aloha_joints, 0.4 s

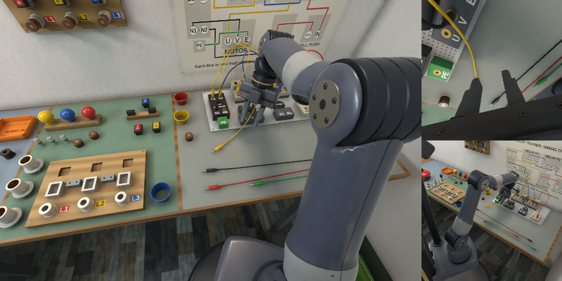R joints -22 35 66 11 94 35, 464 208 92, -31 7 -95, -23 -97 0, 34. Torso joints 327. Base. Head 20 52. Camera 12 180 545, 58 21 -79, 34 -94 0
[-0.384, 0.615, 1.144, 0.186, 1.648, 0.604, 0.31, 0.327, 0.000, 0.000, 0.000, 0.347, 0.908]

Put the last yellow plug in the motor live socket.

[-0.362, 0.754, 1.070, 0.478, 1.815, 0.769, 0.31, 0.327, 0.000, 0.000, 0.000, 0.347, 0.908]
